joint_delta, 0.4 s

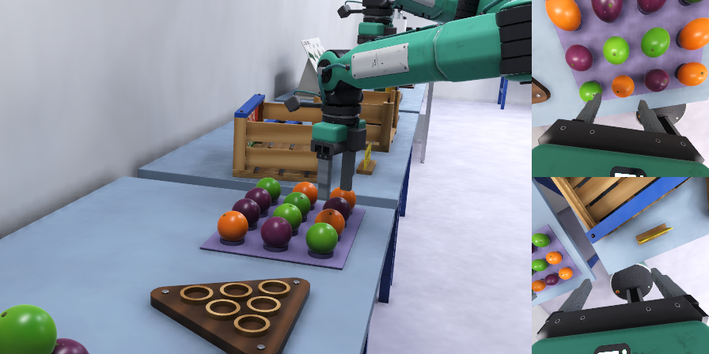R joints 94 10 -82 86 -87 98 -103, 575 52 265, 0 0 -100, 0 -100 0, 110. L joints 94 81 -107 112 86 -78 24, 475 474 104, 0 0 -100, -12 -99 0, 68. Torso joints 683. Camera 70 1473 415, 46 -85 -27, -87 -49 4

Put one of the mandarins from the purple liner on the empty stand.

R503500499499503500500500 L533487436493494536502500 T498
